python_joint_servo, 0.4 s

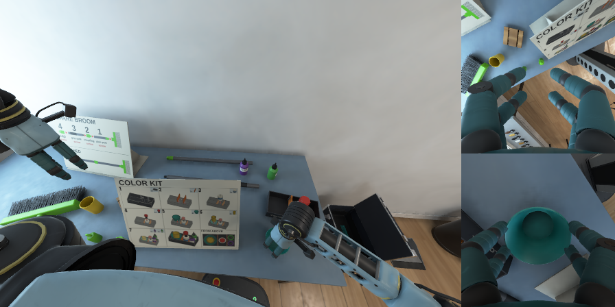R joints 27 36 -66 120 -141 95 100, 311 -96 871, 0 0 -100, -87 50 0, 76, tips 19 -46 131, 19 46 131, -19 45 131, -19 -47 131. L joints 70 131 -53 127 -66 99 -103, 223 473 1200, 0 0 -100, -27 -96 0, 30, tips 18 23 131, 19 -24 131, -19 -24 131, -19 23 131. Torso joints 801. Base. Head 18 48. Camera 126 26 1500, 64 20 -74, 31 -95 0
right.servo_j([0.473, 0.631, -1.157, 2.088, -2.461, 1.666, 1.743])
right.gripper.move(0.076)
right.move_thumb(0.019, -0.046, 0.131)
right.move_index(0.019, 0.046, 0.131)
right.move_middle(-0.019, 0.045, 0.131)
right.move_ring(-0.019, -0.047, 0.131)
left.servo_j([1.227, 2.282, -0.919, 2.217, -1.155, 1.736, -1.804])
left.gripper.move(0.030)
left.move_thumb(0.018, 0.023, 0.131)
left.move_index(0.019, -0.024, 0.131)
left.move_middle(-0.019, -0.024, 0.131)
left.move_ring(-0.019, 0.023, 0.131)
torso.move(0.801)
base.move(0.000, 0.000, 0.000)
head.move(0.312, 0.839)

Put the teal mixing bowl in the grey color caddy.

right.servo_j([0.736, 0.634, -1.119, 2.158, -2.179, 1.818, 1.657])
right.gripper.move(0.061)
right.move_thumb(0.019, -0.037, 0.132)
right.move_index(0.019, 0.030, 0.131)
right.move_middle(-0.019, 0.030, 0.131)
right.move_ring(-0.019, -0.031, 0.131)
left.servo_j([1.227, 2.282, -0.920, 2.217, -1.156, 1.735, -1.804])
left.move_thumb(0.019, 0.024, 0.131)
left.move_middle(-0.019, -0.023, 0.131)
